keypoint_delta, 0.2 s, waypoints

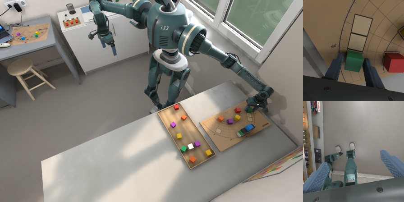R -307 695 880, 0 100 0, -72 0 70, 110. L 683 1018 582, 0 100 0, -99 0 17, 42. Base. Camera 1050, -3 83 55, 100 3 0

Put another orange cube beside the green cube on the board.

R500500500 L500491500496500501504500499 B500500500
